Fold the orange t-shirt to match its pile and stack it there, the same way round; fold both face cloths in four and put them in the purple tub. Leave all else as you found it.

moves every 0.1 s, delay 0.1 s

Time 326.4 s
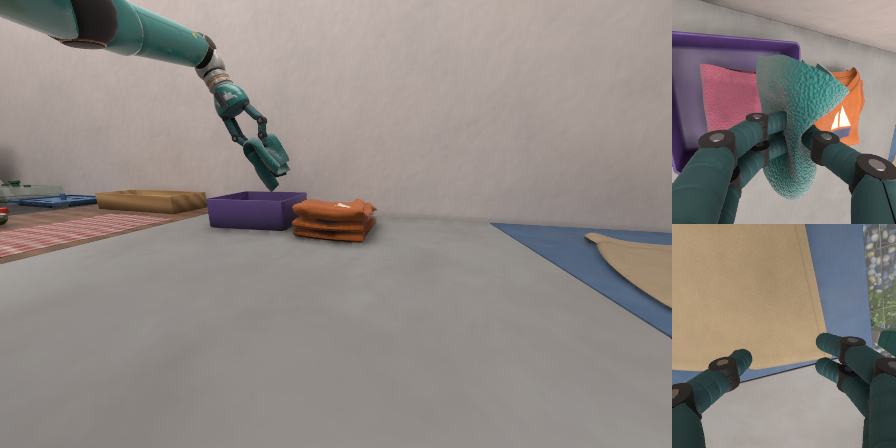C514 R604493266500600500451500413053t500464645i512534647m488534646e627449196 L448487408546589506587456476005t500520646i512497646m488498646e421453332 E532514

L499503500
L498506501
L497507501
L497508501499500500500
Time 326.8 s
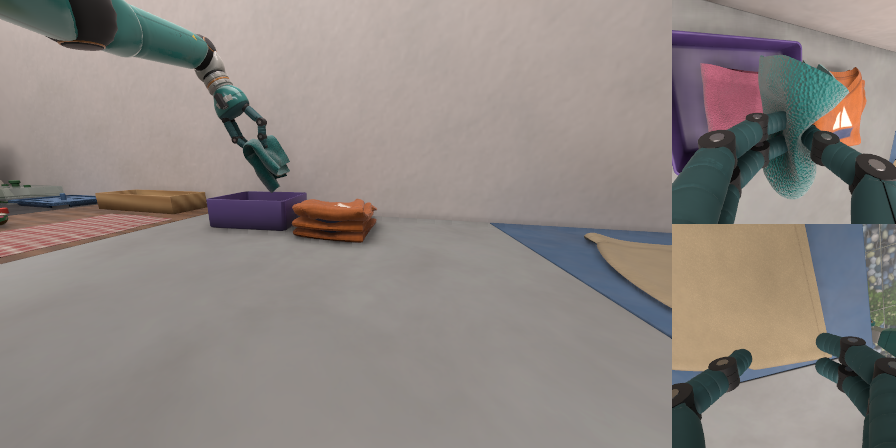C514 R604493266500600500451500413053t500464645i512534647m488534646e627449196 L447488408546589506587456476005t500520646i512497646m488498646e420453332 E532514

L497509500
L498511500499501500500
L498511500
L499512500
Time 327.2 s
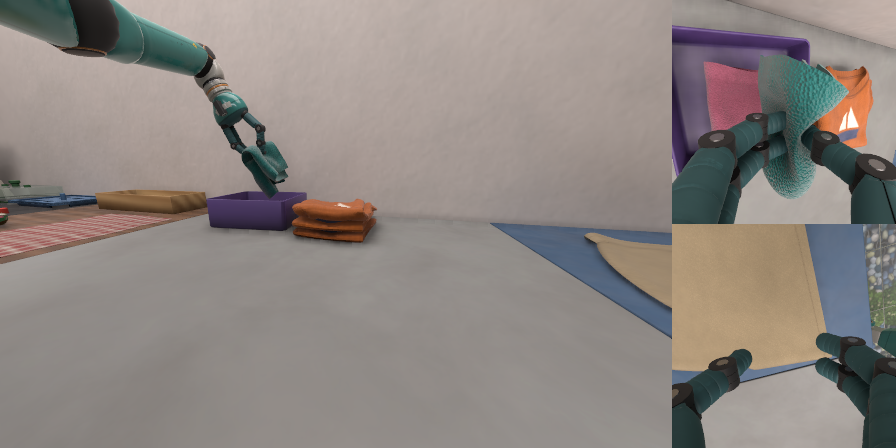C514 R604493266500600500451500413053t500464645i512534647m488534646e627449196 L446492408546589504587456476005t500520646i512497646m488498646e421455332 E532514

L499513500499500499500
L500514500
L503514500498500500500
L504514499498500500500
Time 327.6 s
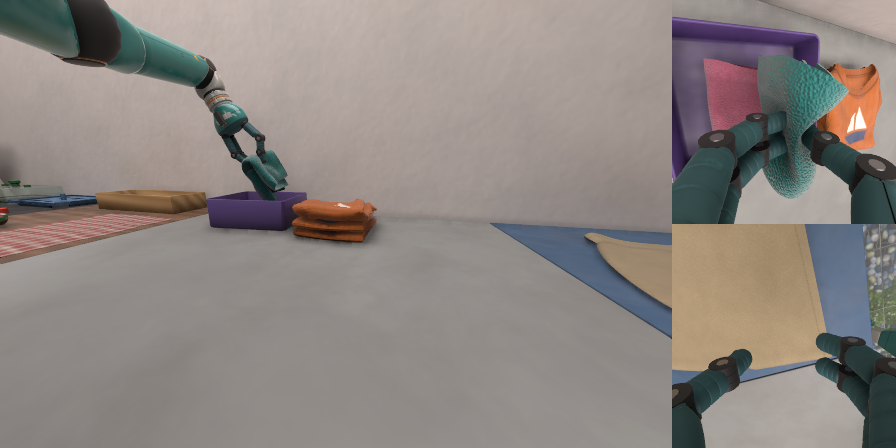C514 R604493266500600500451500413053t500464645i512534647m488534646e627449196 L446498408547588503586455477005t500520646i512497646m488498646e420458332 E532514

L504514499498500499500
L501514500
L498515501499500501500
L495514501499500503500
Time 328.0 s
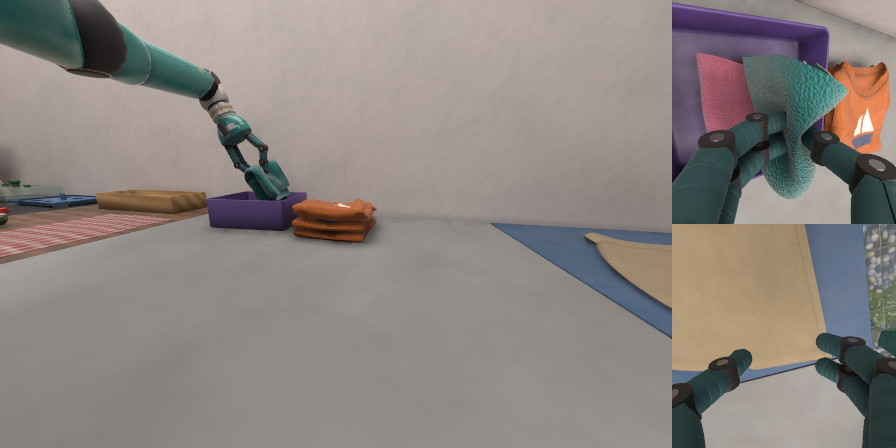C514 R604493266500600500451500413053t500464645i512534647m488534646e627449196 L447504408547588501586454478005t500520646i512497646m488498646e421461333 E532514

L493513502499500503500
L492512502500500503500
L493512502501500504500
L494512501501499505500
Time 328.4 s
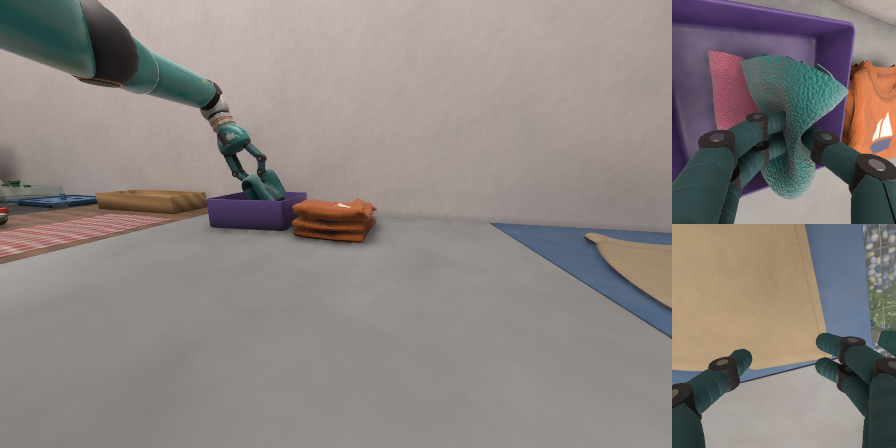C514 R604493266500600500451500413053t500464645i512534647m488534646e627449196 L444510408543590500588458479005t500520646i512497646m488498646e423463334 E532514

L495511501500499506500
L495510501501499506500
L497510501501500505500
L496510501501500505500
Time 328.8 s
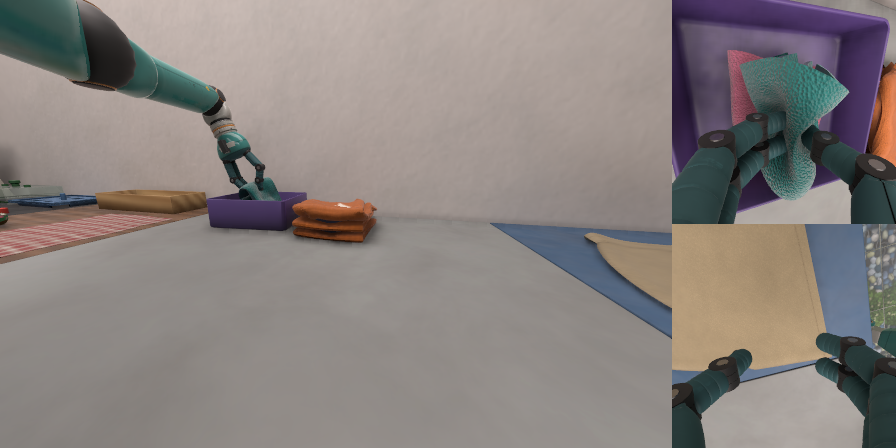C514 R604493266500600500451500413053t500464645i512534647m488534646e627449196 L442515409536593501592465479005t500520646i512497646m488498647e421464334 E532514

L498509501501499505500
L498508500501499505500
L499508500501500505500
L499508501501500504500
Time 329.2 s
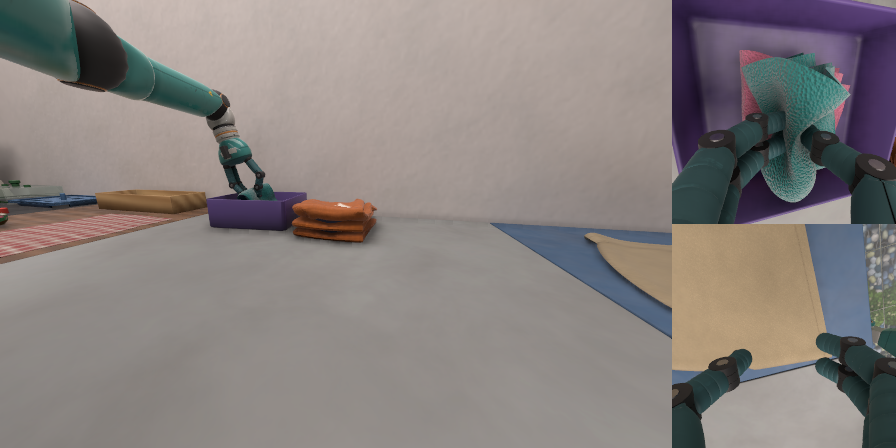C514 R604493266500600500451500413053t500464645i512534647m488534646e627449196 L440519409528596503594473480005t500520646i512497646m488498647e420464333 E532514

L500507501501499504500
L500507500501499504500
L500506500501500503500
L500504500501500502500
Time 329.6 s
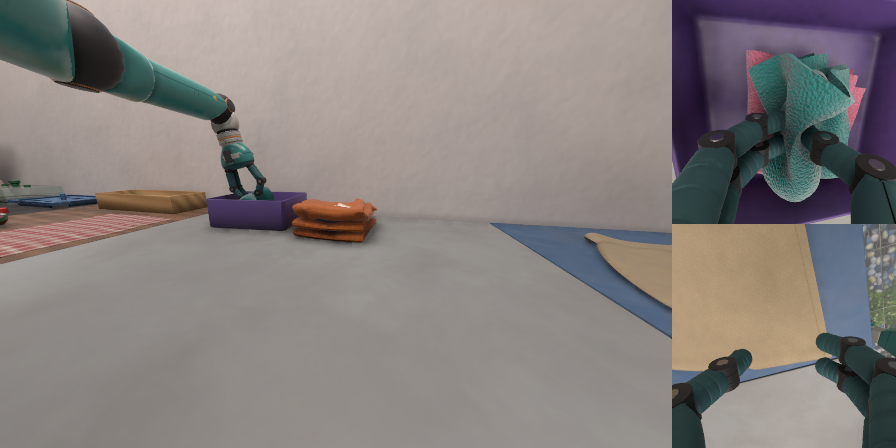C514 R604493266500600500451500413053t500464645i512534647m488534646e627449196 L440523409522597505596479480005t500519645i512497646m488498647e419465333 E532514

L500503500
hold
hold
hold
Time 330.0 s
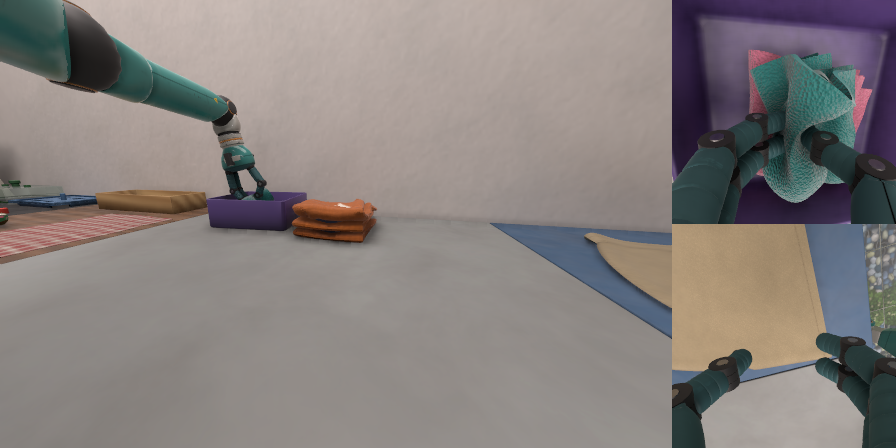C514 R604493266500600500451500413053t500464645i512534647m488534646e627449196 L440524409521598505596481480005t500519645i512497646m488498647e418465333 E532514

L500497500
L500494500499500499500
L500491500499501497500
L501490500500501497500
L501488500500500497500
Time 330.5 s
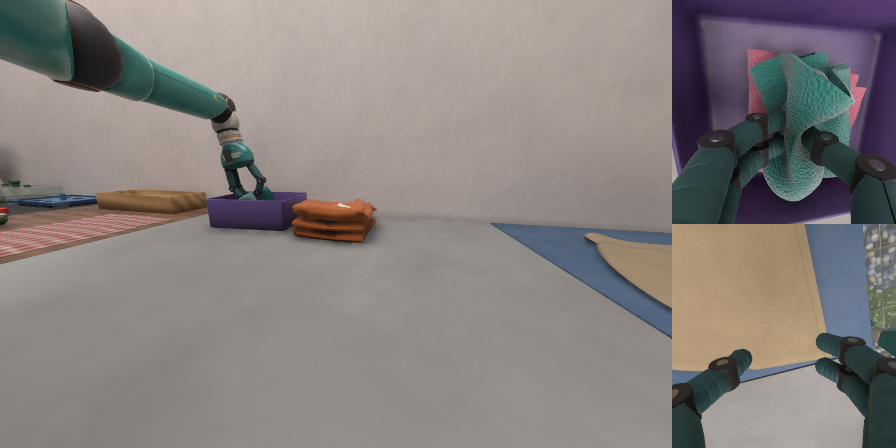C514 R604493266500600500451500413053t500464645i512534647m488534646e627449196 L440521409523597504596478480005t500519645i512497646m488498647e419464333 E532514

L502487499499500496500
L502486499499501495500
L503485499499501495500
L503483499499501494500
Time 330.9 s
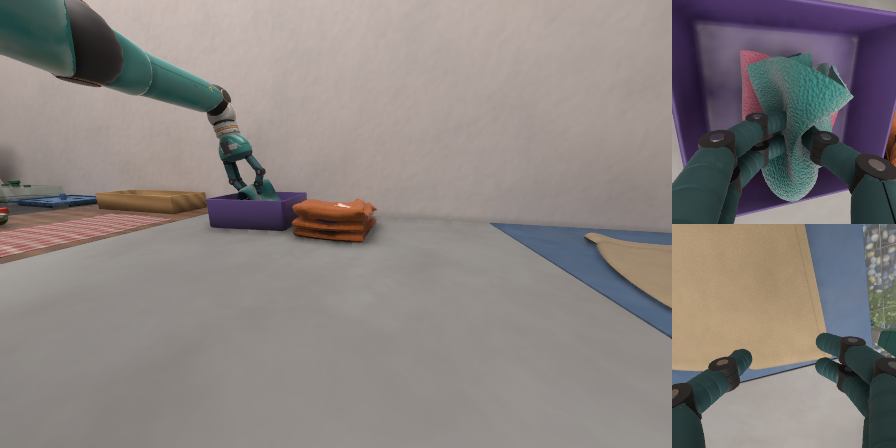C514 R604493266500600500451500413053t500464645i512534647m488534646e627449196 L441516409529596503594473479005t500520645i512497646m488498647e419463333 E532514

L504483499499501494500
L505483499500501493500
L506483498500501493500
L506485497499501493500
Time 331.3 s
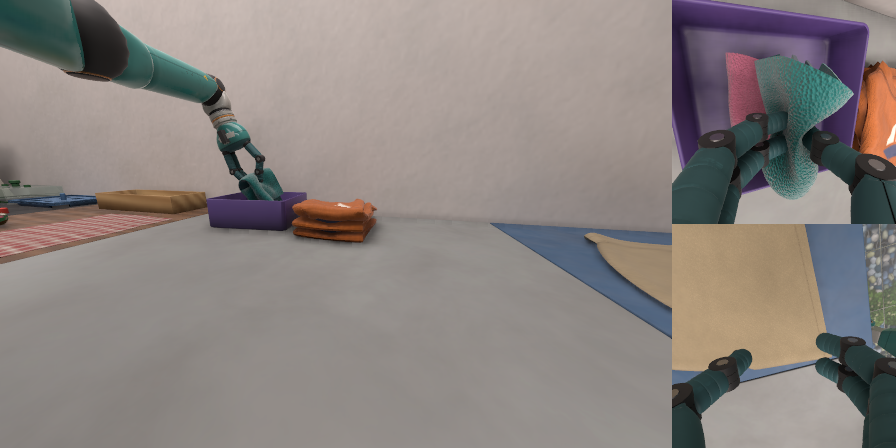C514 R604493266500600500451500413053t500464645i512534647m488534646e627449196 L443508409537593502591464478005t500520646i512497646m488498647e421461333 E532514

L508488497499501493500
L511491497498501493500
L512493497498501493500
L515496496498501494500
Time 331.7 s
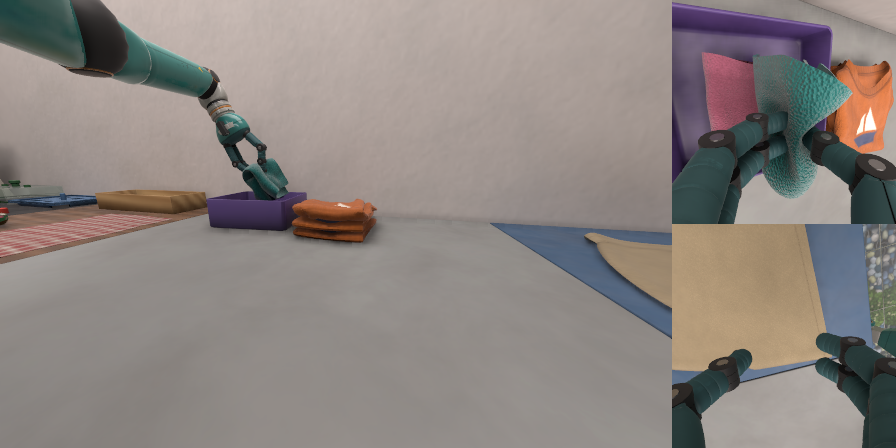C514 R604493266500600500451500413053t500464645i512534647m488534646e627449196 L446503407547588500586454478005t500520646i512497646m488498647e422460333 E532514

L514498496498501494500
L513500497498501495500
L513502497498500497500
L512504497498500498500e497499497
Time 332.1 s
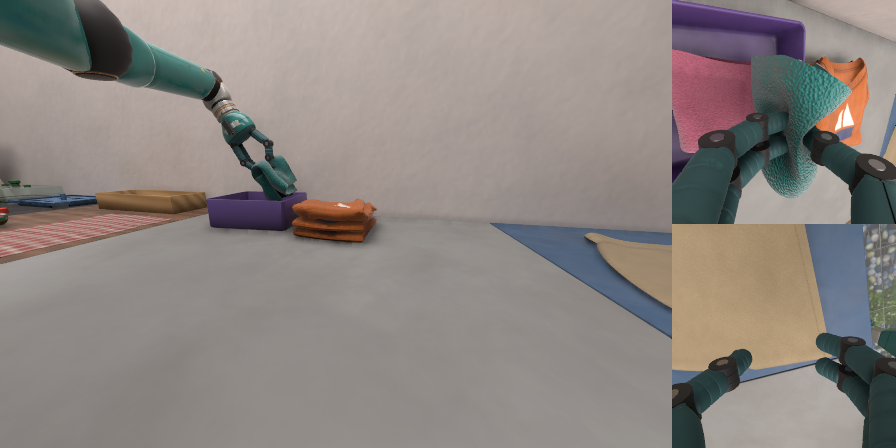C514 R604493266500600500451500413053t500464645i512534647m488534646e627449196 L453501406554584497582447478005t500520646i512498646m488499646e422461334 E532514

L510505497499500498500
L508506498499500498500
L507506498
hold
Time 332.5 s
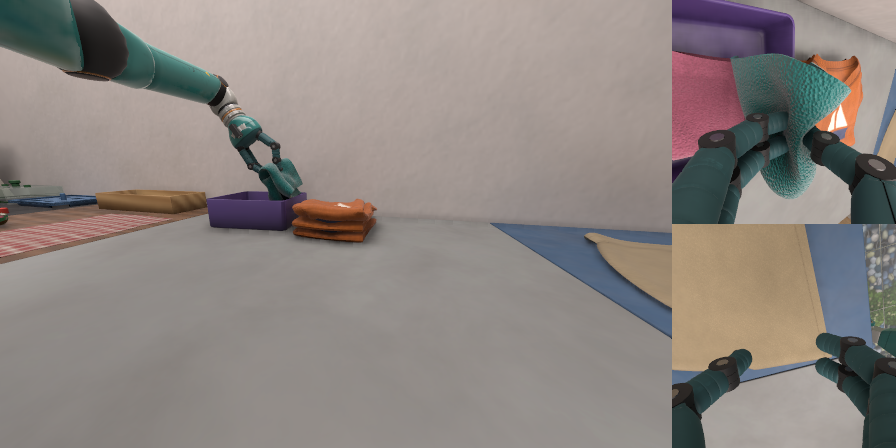C514 R604493266500600500451500413053t500464645i512534647m488534646e627449196 L457504405556583495580444480005t500520646i512498646m488499646e421462333 E532514

hold
L500500500
hold
hold
hold
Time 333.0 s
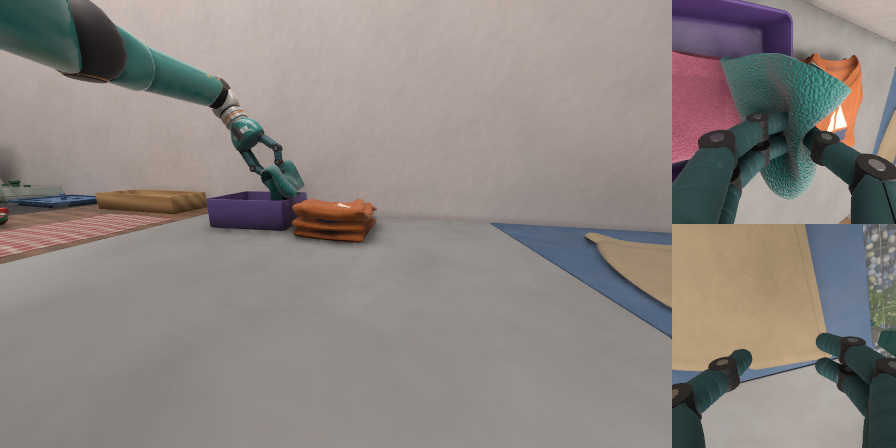C514 R604493266500600500451500413053t500464645i512534647m488534646e627449196 L458504404556582495580444480005t500520646i512498646m488499646e420462333 E532514

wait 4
L501497500
L502495500
L503494500
L504494499500500499500
L506496498
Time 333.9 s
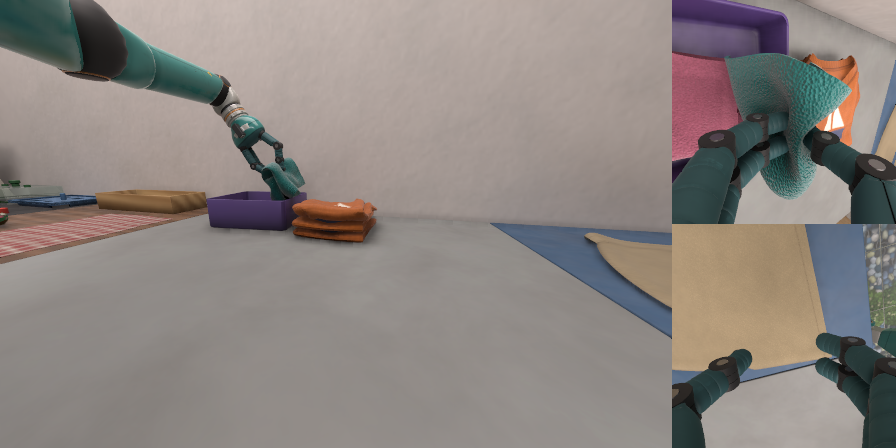C514 R604493266500600500451500413053t500464645i512534647m488534646e627449196 L459503404556582495580444480005t500520646i512498646m488499646e421461333 E532514

L507498498
L508500498
L508501498
L504503499
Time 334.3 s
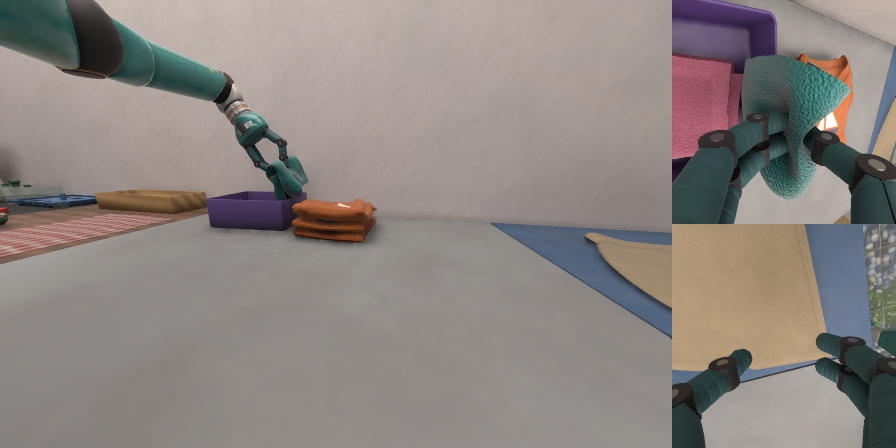C514 R604493266500600500451500413053t500464645i512534647m488534646e627449196 L462502403557582495580443480005t500520646i512498646m488499646e420461333 E532514

L501505500
L501507500
L501507500
hold
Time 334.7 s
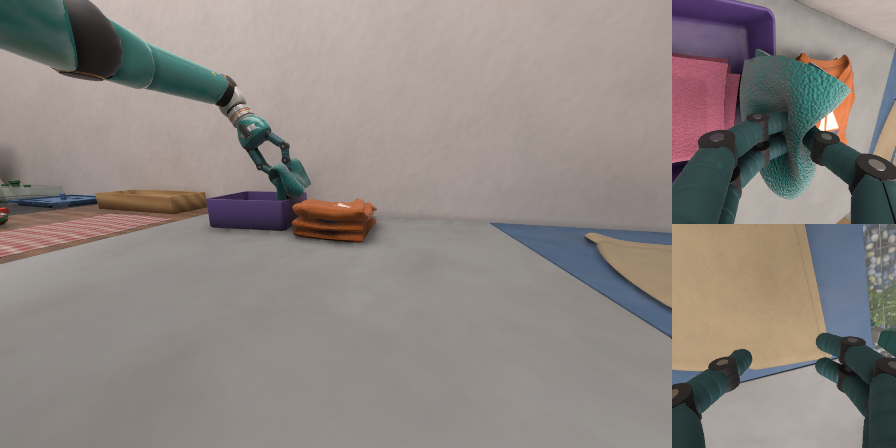C514 R604493266500600500451500413053t500464645i512534647m488534646e627449196 L464504403557582495580443480005t500520646i512498646m488499646e419462333 E532514

hold
hold
hold
hold
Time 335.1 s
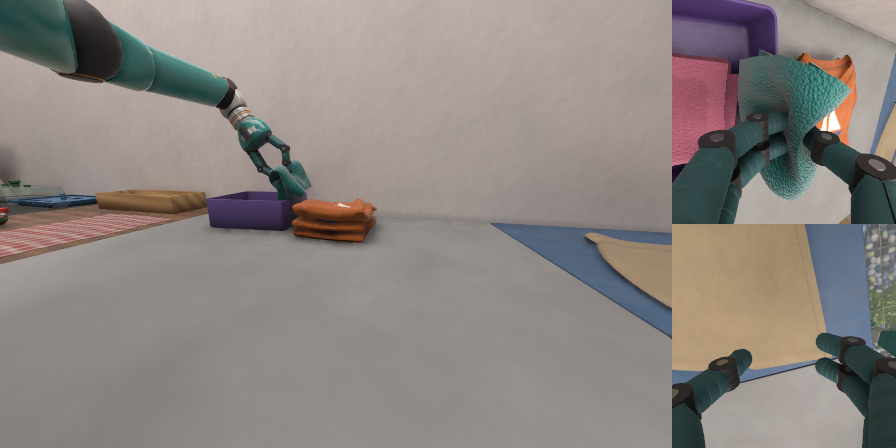C514 R604493266500600500451500413053t500464645i512534647m488534646e627449196 L464505403557582495580443480005t500520646i512498646m488499646e419462333 E532514

hold
hold
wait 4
L498502501
L496505501
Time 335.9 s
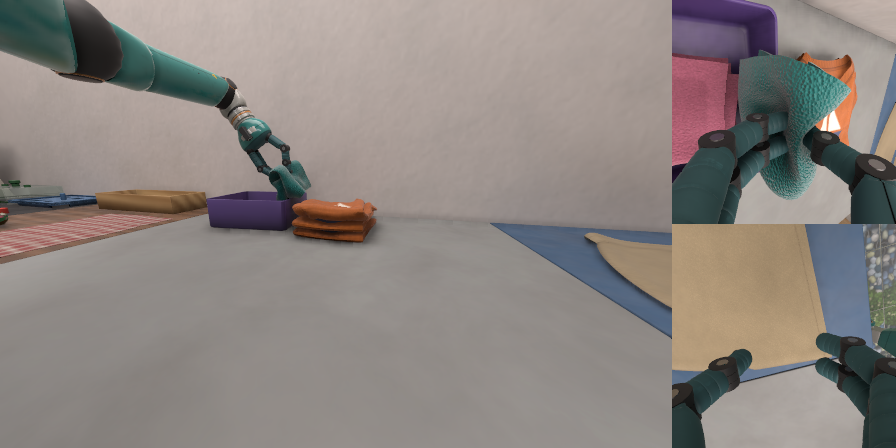C514 R604493266500600500451500413053t500464645i512534647m488534646e627449196 L464505403557582495580443480005t500520646i512498646m488499646e419462333 E532514

L494506501
L493505502
L492504502500500501500
L490504502
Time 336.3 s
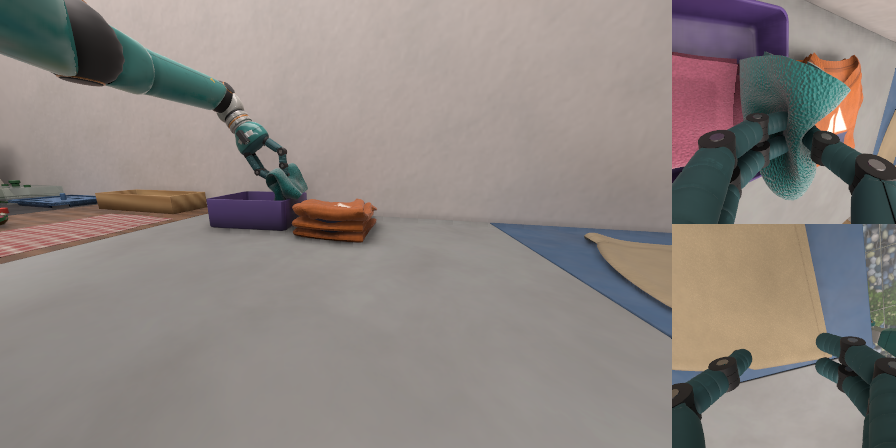C514 R604493266500600500451500413053t500464645i512534647m488534646e627449196 L461507404557582495580443480005t500520646i512498646m488499646e419463333 E532514

L489504503500500501500
L488504503500500502500
L488504502500500503500
L488505503501500503500
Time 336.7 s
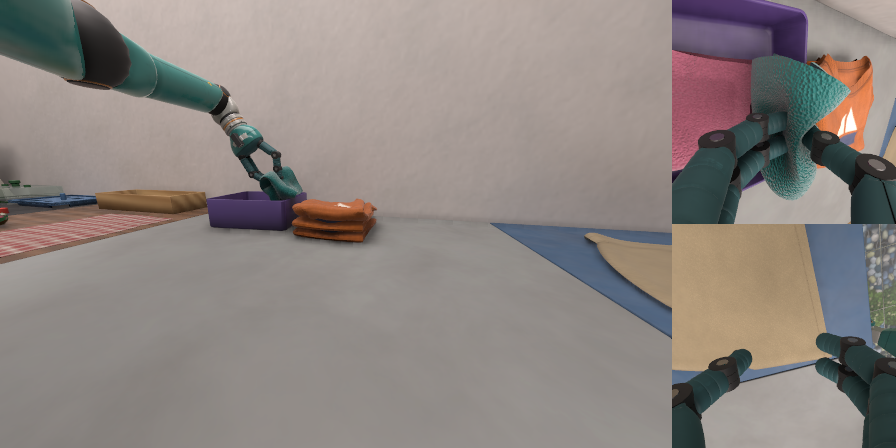C514 R604493266500600500451500413053t500464645i512534647m488534646e627449196 L456509405555583495581445480005t500520646i512498646m488499646e421464334 E532514

L488506503501500503500
L488506503501500504500
L489506503501500504500
L490507503501499504500
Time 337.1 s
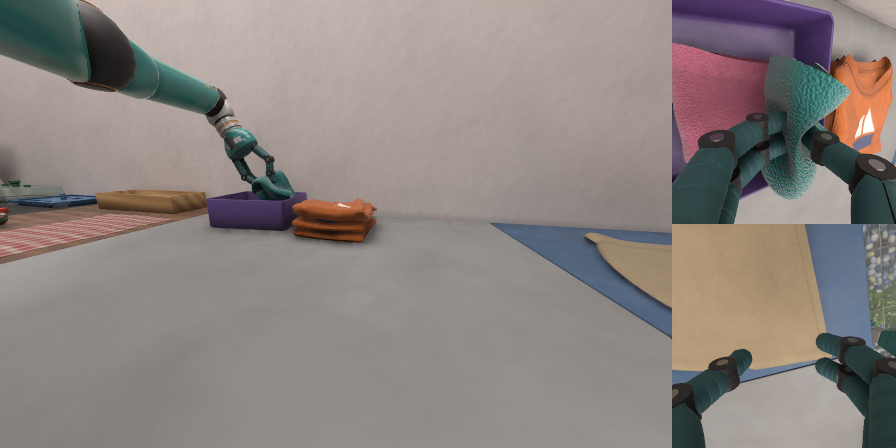C514 R604493266500600500451500413053t500464645i512534647m488534646e627449196 L451511406550586496584450479005t500520646i512498646m488498646e422464334 E532514

L490508502501499506500
L490508502502499506500
L491508503502500506500
L492508503501500506500
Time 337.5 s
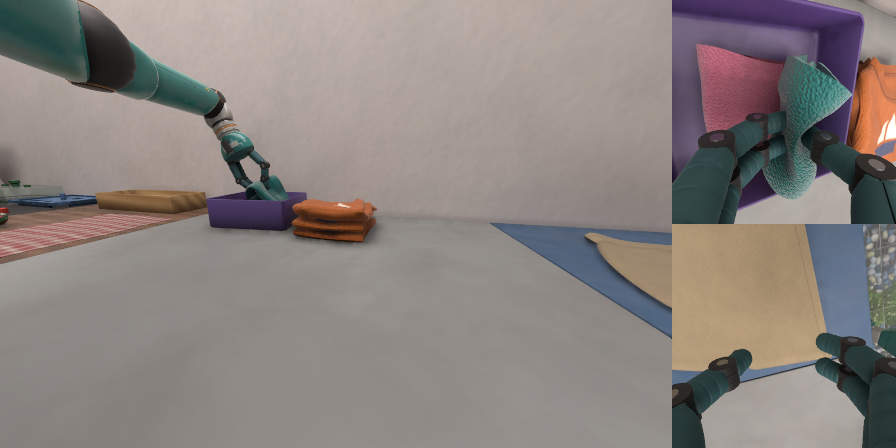C514 R604493266500600500451500413053t500464645i512534647m488534646e627449196 L446515407544590499588457479005t500520646i512497646m488498647e421464334 E532514

L494508503501499506500
L494508502502499506500
L493508501502499506500
L494507501502499506500
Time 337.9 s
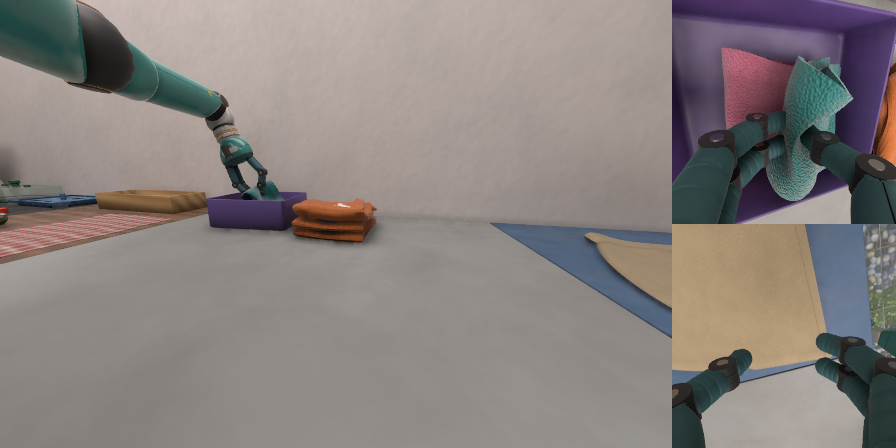C514 R604493266500600500451500413053t500464645i512534647m488534646e627449196 L443518409535594501592466479005t500520646i512497646m488498647e421465334 E532514

L496507501501500506500
L497507501501500505500
L497506501501499504500
L497506500501499504500
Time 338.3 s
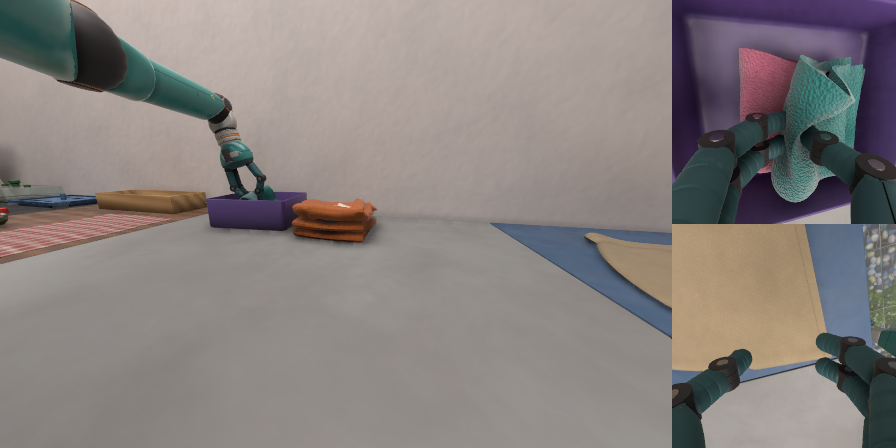C514 R604493266500600500451500413053t500464645i512534647m488534646e627449196 L441522409527596503594474479005t500519645i512497646m488498647e420464333 E532514

L498505500501500504500
L498504501501500503500m500523486
L499502501
hold
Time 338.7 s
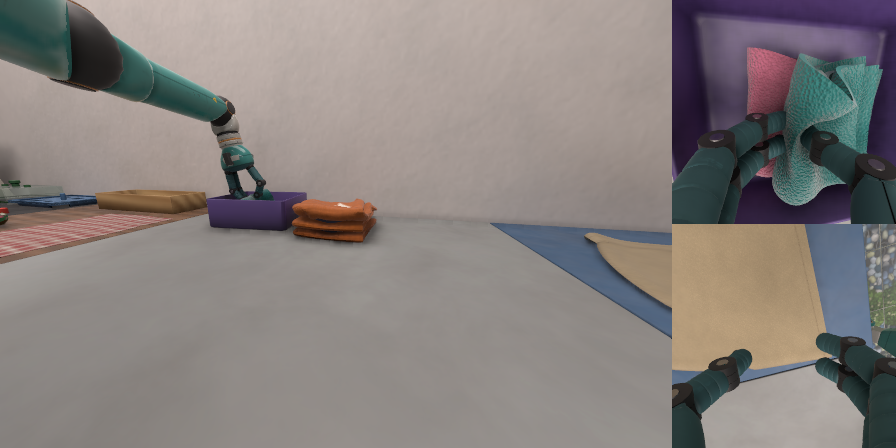C514 R604493266500600500451500413053t500464645i512534647m488534646e627449196 L440524409522597505596479480005t500519645i512497646m488498647e419464333 E532514

hold
L500499500501500504500t500471485i500521488m500522487
L500499500502499508500t500480490i500509493m500511492
L500498500502499509500t500499498i500487499m500488499
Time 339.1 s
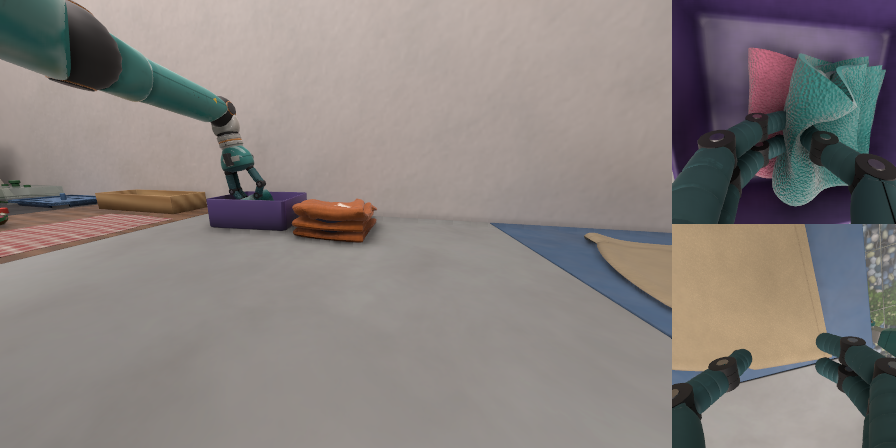C514 R604493266500600500451500413053t500464645i512534647m488534646e627449196 L439524409520598505596482480005t500519645i512497646m488498647e418464333 E532514

L500498500502499509500t500514500i500479500m500474499
L500498500502499510500t500517501i500474500m500476499
L501498500502499509500t500516501i500477500m500477499
L501498500502499509500t500506500i500488500m500489500
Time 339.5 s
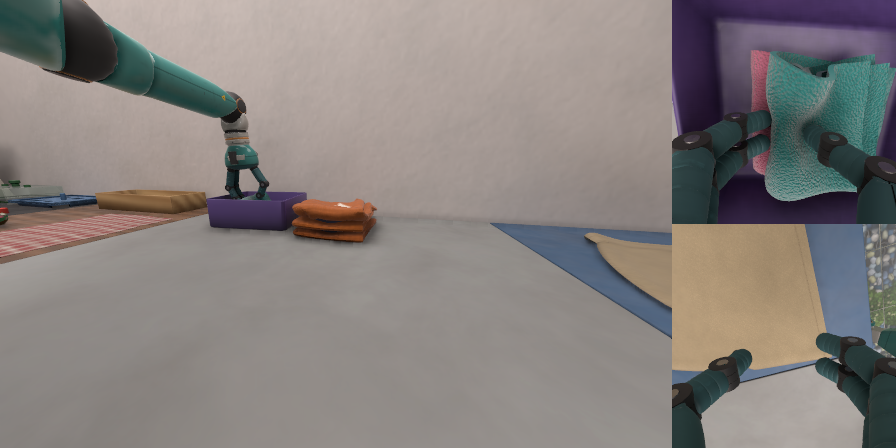C514 R604493266500600500451500413053t500464645i512534647m488534646e627449196 L439523409506599509598496481035t500529645i512478646m488477646e418462332 E532514

L501498500502499509500t500501500i500497500m500496500
L501497500502499508500
L501497500502499507500
L501497500502500506500
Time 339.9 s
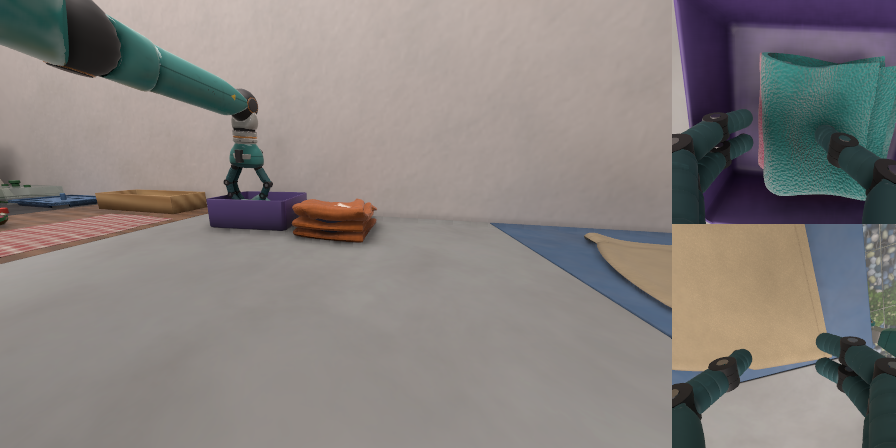C514 R604493266500600500451500413053t500464645i512534647m488534646e627449196 L439522409492599512598510483051t500535645i512466646m488466646e419460333 E532514

L501496500501500506500
L501496500501499506500
L502496500501499506500
L502495499502499506500
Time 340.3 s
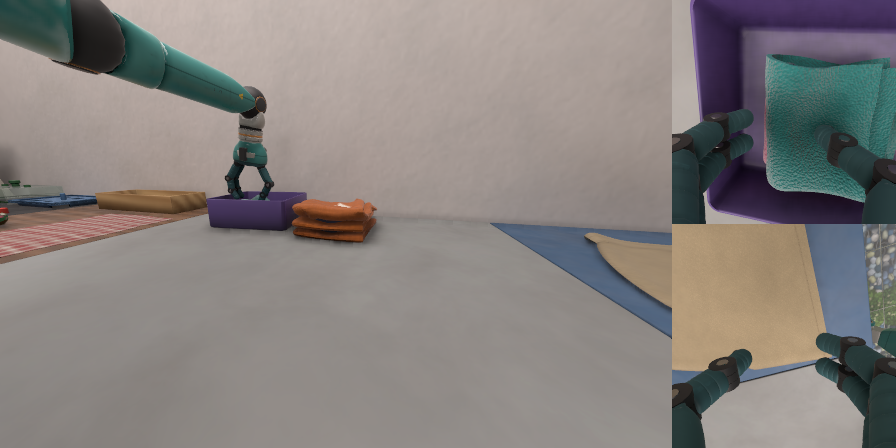C514 R604493266500600500451500413053t500464645i512534647m488534646e627449196 L439521409483598514597519484051t500534645i512467646m488466646e421459333 E532514

L502494499502499506500
L500490499
L501486500501500500500
L501483500
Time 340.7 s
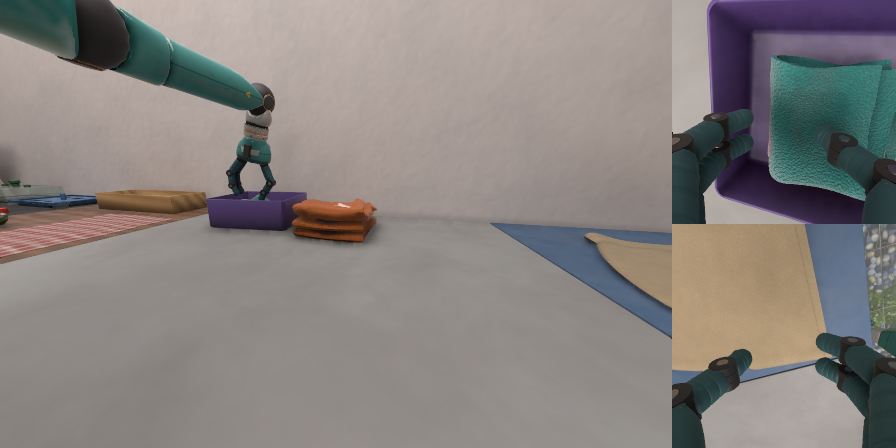C514 R604493266500600500451500413053t500464645i512534647m488534646e627449196 L440518409475596516595527485051t500534645i512467646m488466646e422458333 E532514

L501484499501501499500
L502484499501501498500
L502485499501500497500
L502486499501500497500
